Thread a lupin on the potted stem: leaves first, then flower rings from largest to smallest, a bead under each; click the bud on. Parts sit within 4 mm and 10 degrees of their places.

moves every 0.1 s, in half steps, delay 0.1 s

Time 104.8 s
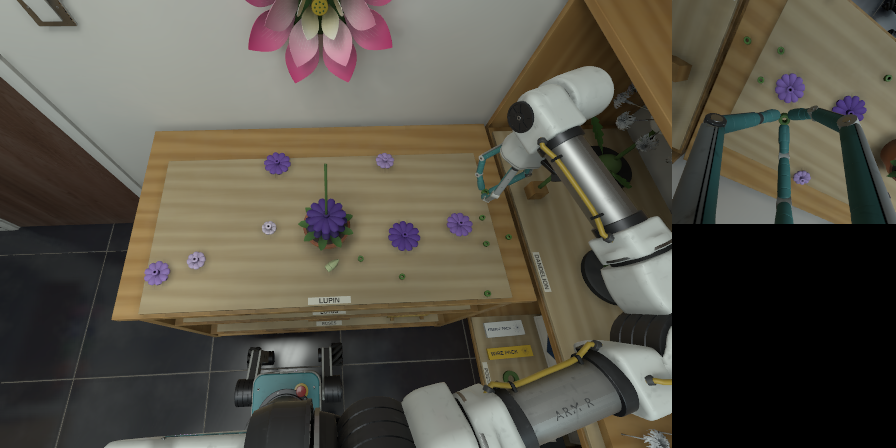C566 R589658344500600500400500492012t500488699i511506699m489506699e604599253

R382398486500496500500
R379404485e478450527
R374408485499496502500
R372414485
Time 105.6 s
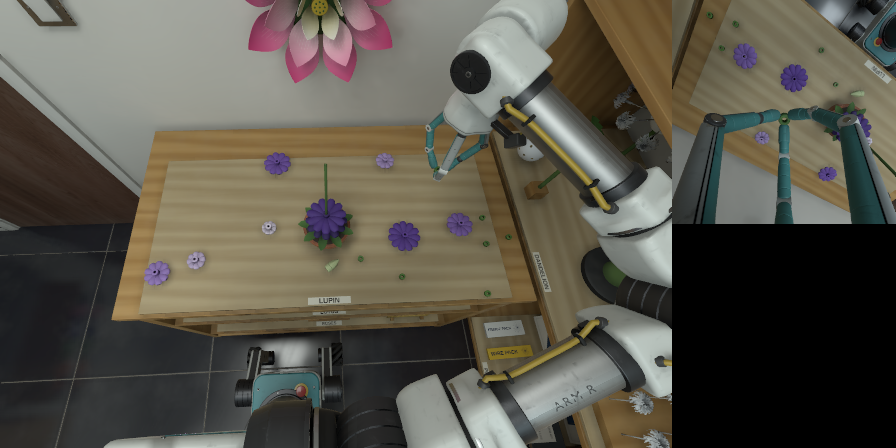C566 R552631340500600500401500489012t500488699i511506699m489506699e597585262

R360432485500498500500e445434545
R360436485500496500500e443440544
R358440484e439442543
R358442482499496502500e433440543
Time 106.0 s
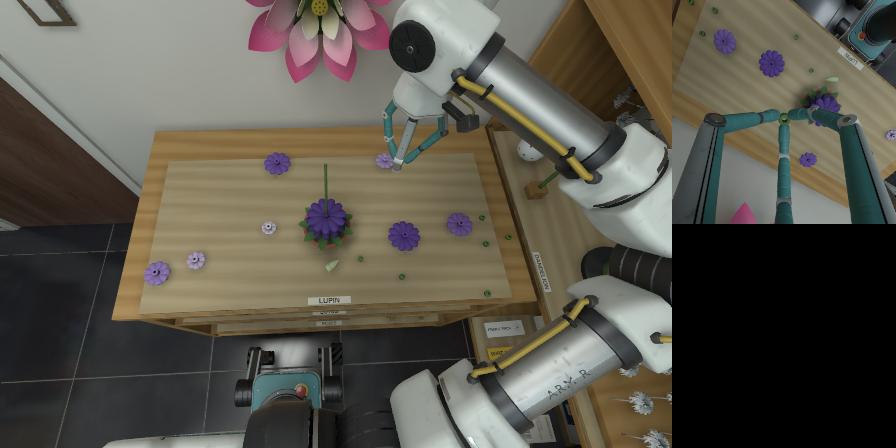C566 R527620337501600500401501487012t500488699i511506699m489506699e585571271

R360446483e430442540
R366450485e427444537
R382458486499498502500
R405468489
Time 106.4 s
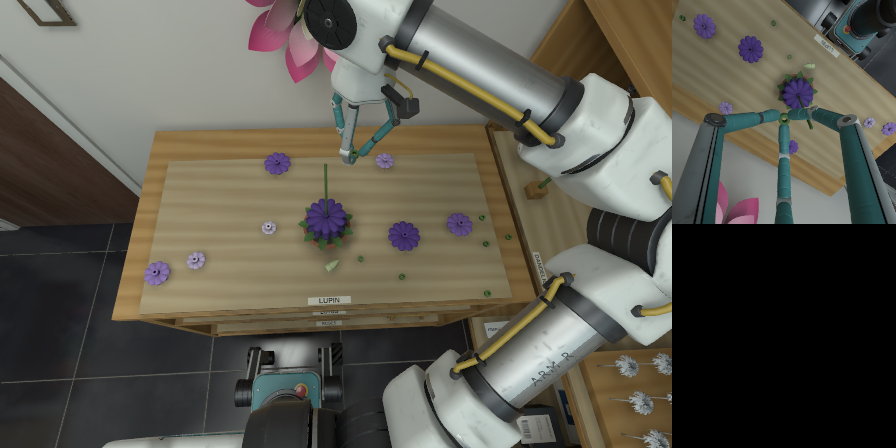C566 R505612335500600500401500486012t500488699i511506699m489506699e572561277

R434478490
R462486494i496497498m505499499
hold
hold
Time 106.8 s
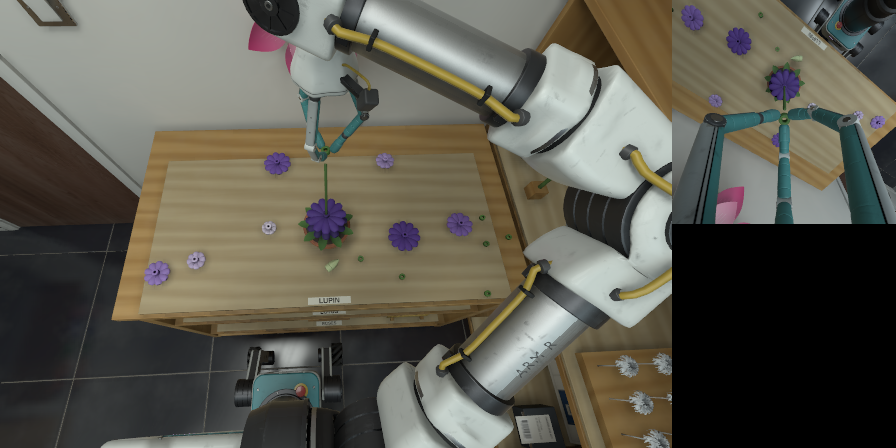C566 R497609334500600500401500485012t500488699i511506699m490507699e567558280

hold
R499516497
R501534498
R501548498e516518503
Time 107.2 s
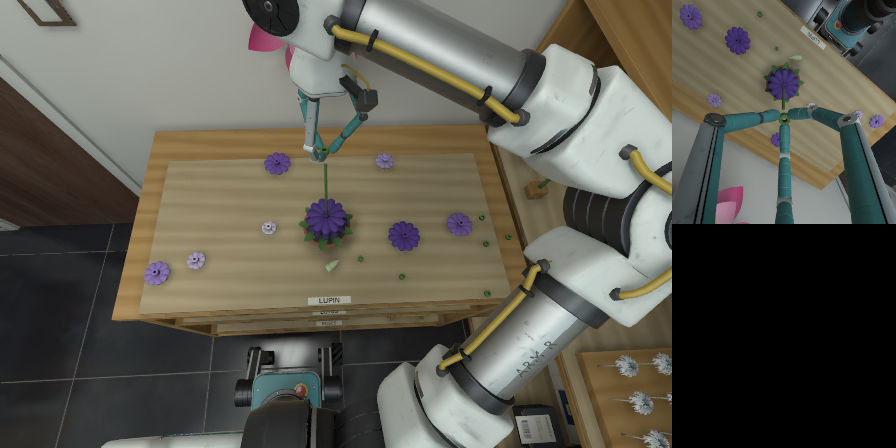C566 R497611334500600500401500485012t500488699i511505699m490507699e568559280

R501548498
R499540497i495499499m504497499
R497534497
R496544499
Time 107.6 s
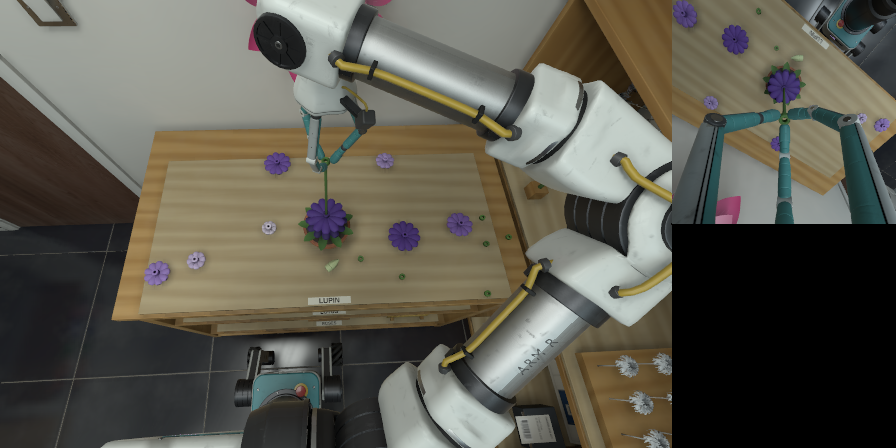C566 R497619334500600500401500485012t500488699i511506699m489507700e570561280

R498560499
R499586497e520536511
R499606497e524542510
R499620497e520546515
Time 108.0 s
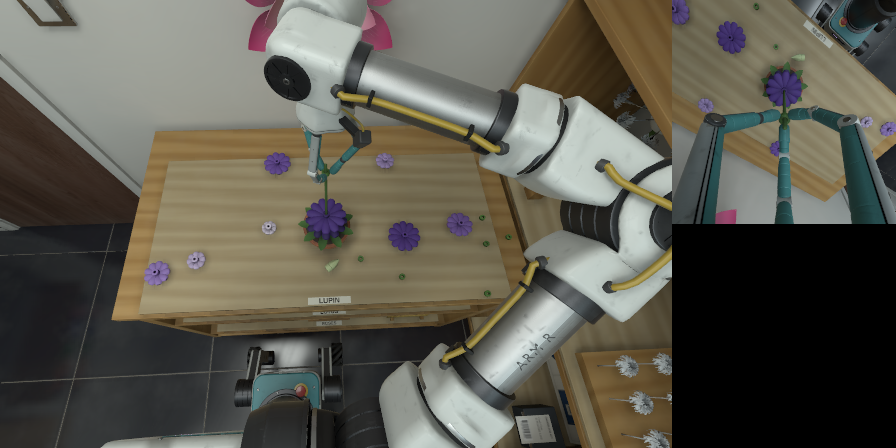C566 R497629334500600500401500485012t500488699i511506699m489506700e571564282

R497620497e517548518
R497602497e516544516
R497578497e513534511
R499546497
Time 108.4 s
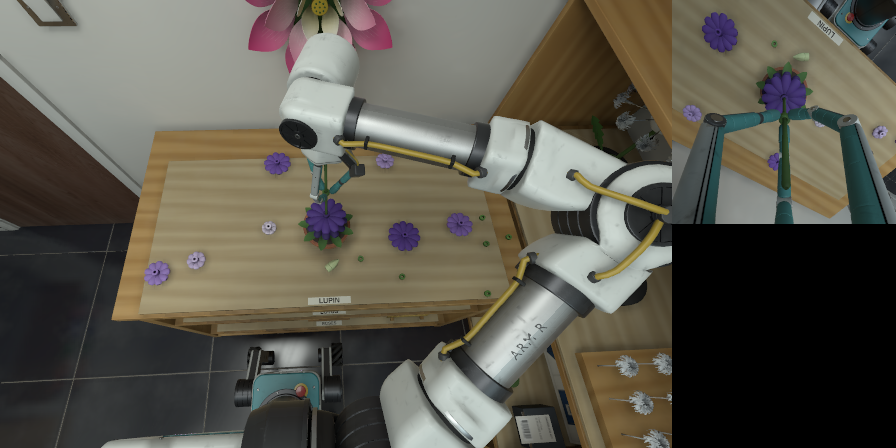C566 R497649334500600499401500485012t500488699i511506699m489506700e574572285

hold
hold
R497500497
hold
hold
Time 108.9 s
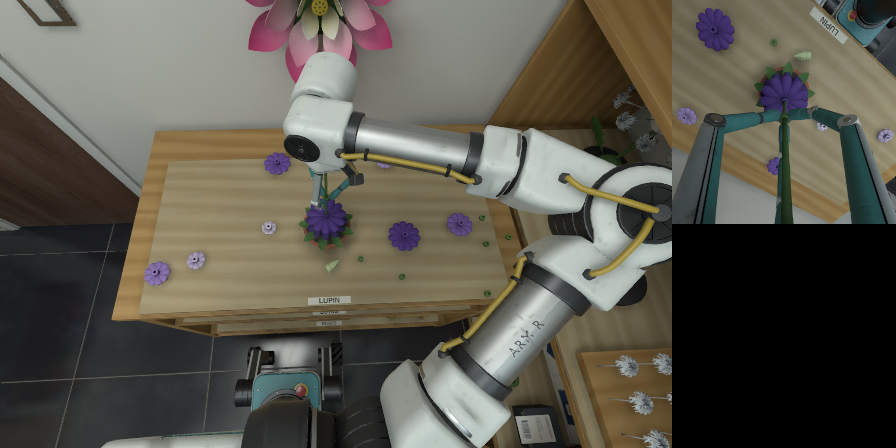C566 R497652334500600500401500485012t500488699i511506699m489506700e575573285

Rt500498502i499499500m501500500
Rt500482504i517510505m483510505
Rt500457507i541524507m459524507
Rt500437503i561536502m448529504
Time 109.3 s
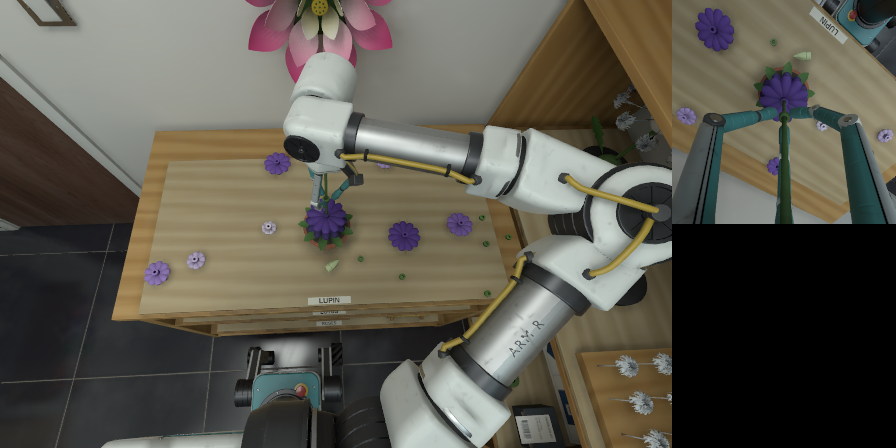C566 R497652334500600500401500485051t500468704i528516705m473516705e575573285

Rt500446499i547527497m451528497
Rt500464494i534520493m464521493
Rt500479495m479512494
hold
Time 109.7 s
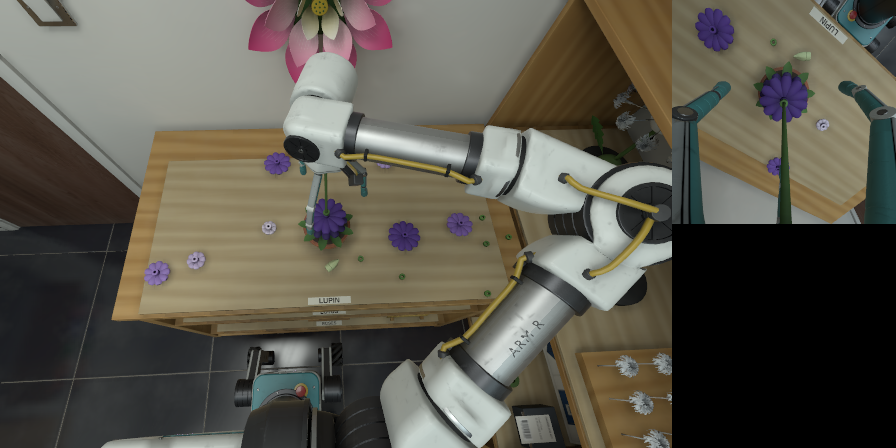C566 R497652334500600500401500485172t500409701i581547701m419547701e575573285

hold
R499484497t500506499i496497499m504498499
R499466497t500512500i491494500m509495500
R498436499t500511500i491494500m510494500
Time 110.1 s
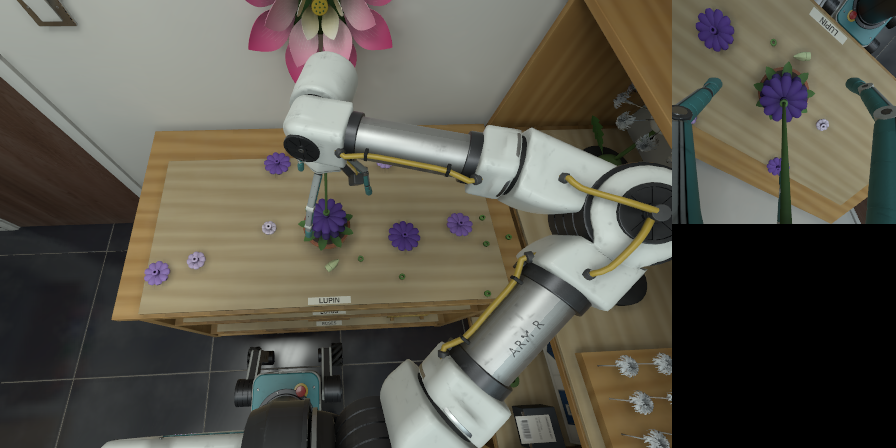C566 R497650334500600499401500485167t500411700i578545700m422545700e575573285

R498410499t500511500i490494500m510494500
R497386497t500511500i490495500m510494500e487460483
R497368497t500511500i491495500m510494500e481452481
R497360497t500511500i491495500m510494500e477448480
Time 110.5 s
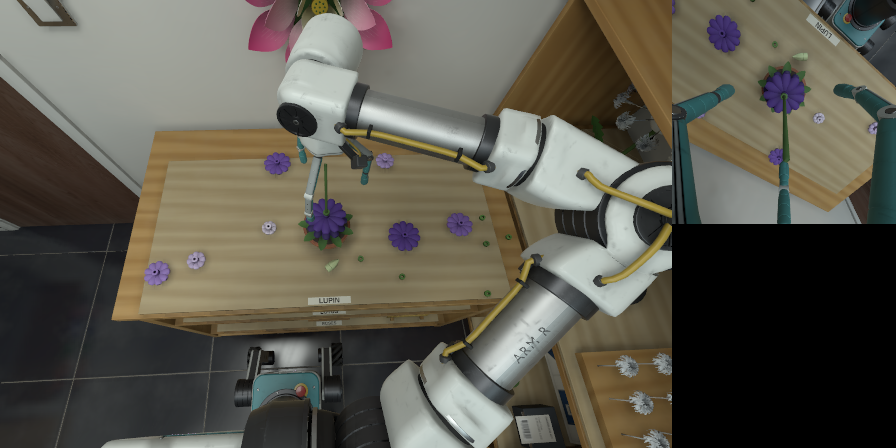C566 R497634334499600500401499485138t500425700i566538700m435537700e573567282

R499362497t500511500i491495500m510494500e479454482
R512384496t500511500i491495500m510494500e487466483
R527410494t500511500i491495500m510494500e503480480
R559444494t500511500i490494500m510494500e528502473
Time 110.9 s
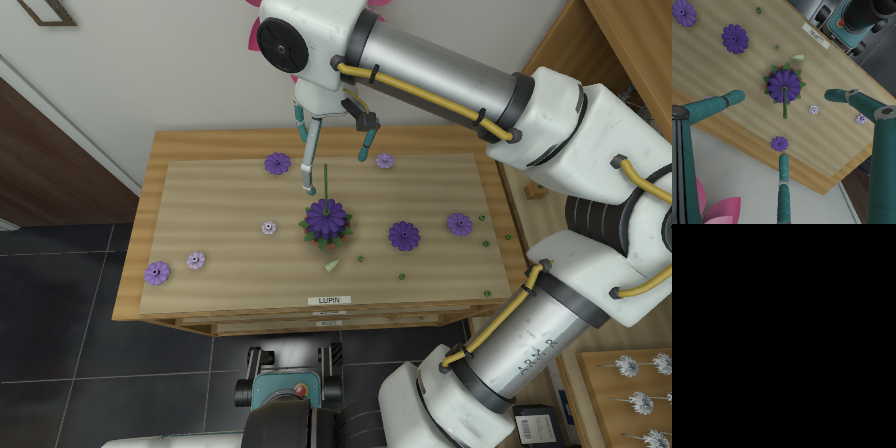C566 R498616334499600500401499485114t500437700i556532700m446531700e570561280

R587474493t500511500i490494500m510494500e551524467
R604508493t500511500i490494500m510494500e568542462
R608536492t500512499i490494500m510494498e573554459
R600566491501500498500t500512489i490494495m510494488
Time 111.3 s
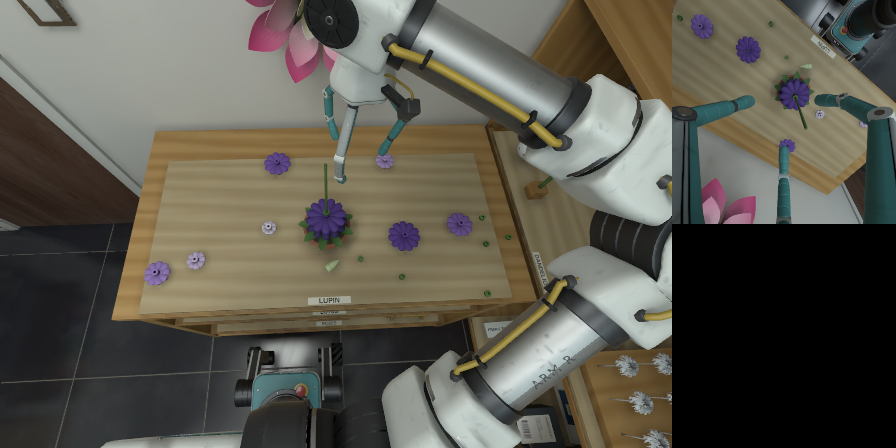C566 R512613333499600500401499485085t500452700i544525700m458524700e576563275

R591590493t500512478i490494485m510494478
R578610493t500512470i490494474m510494471
R572624493t500511479i490495474m509495480e561580468
R563630494t500511490i491495483m509495490e553574467
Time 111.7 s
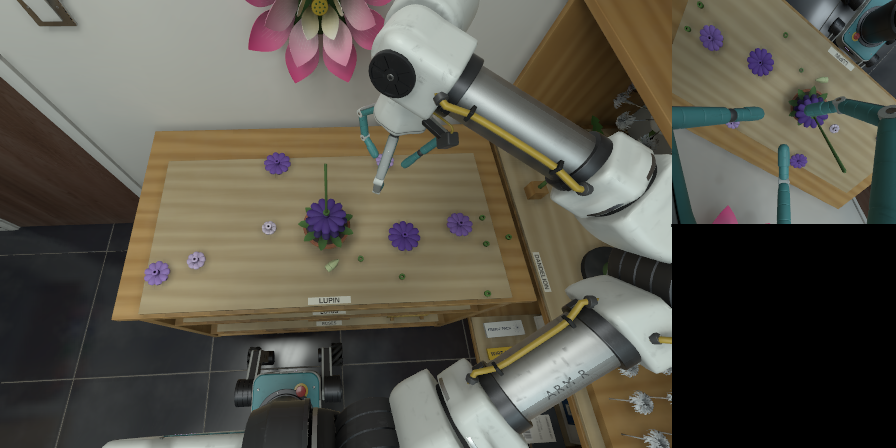C566 R528630333500600500401500485047t500471670i527515675m475514670e590577268

R557632494t500509498i491495493m508496498
R553634494i493496498m505497499
R551634494t500501499i499499499m501500499
R547636493t500503498i497498498m504498498
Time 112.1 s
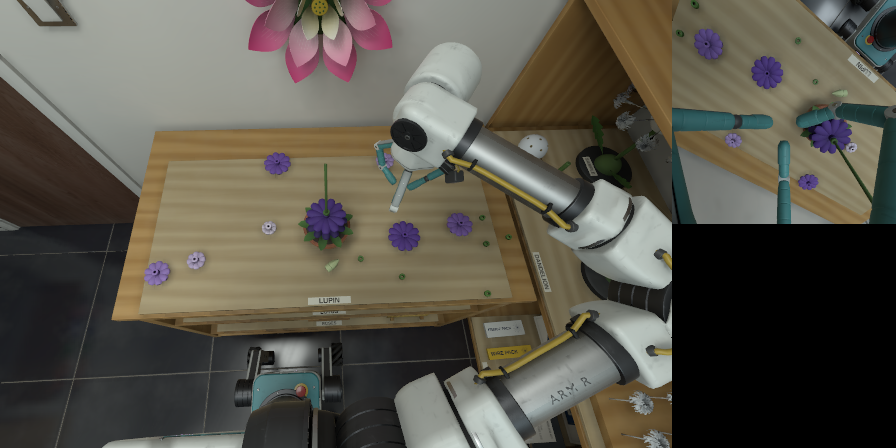C566 R538652332500600500401500485029t500479667i518511668m482510667e597589263

R544636494t500501500i499499500m501500500e528564473
R542638495e523556474
R542638495
R540632494
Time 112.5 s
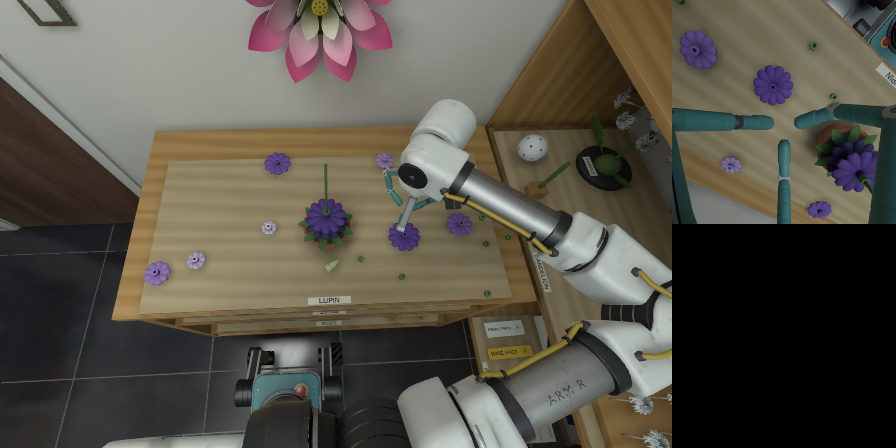C566 R545675332500600500401500485027t500480667i517510667m483510667e601598259

R535622495
R529600495
R520576496
R511544497
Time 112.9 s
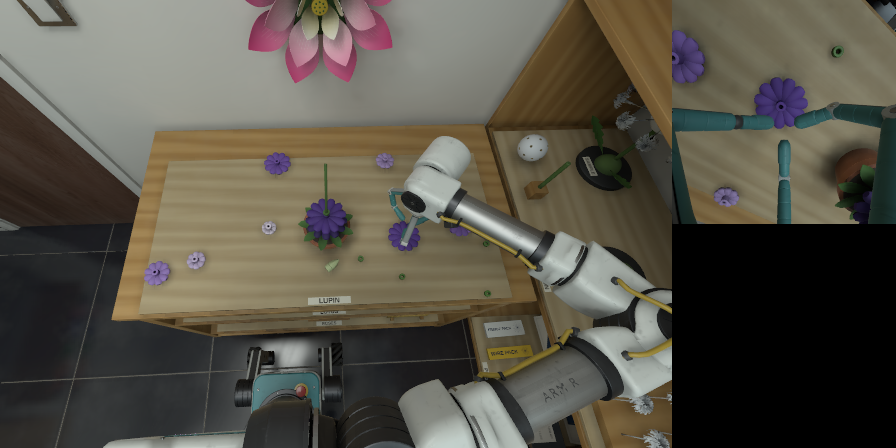C566 R550691331500600499401500485027t500480667i517510668m483510667e603604258

R505520497
R501504498
hold
hold
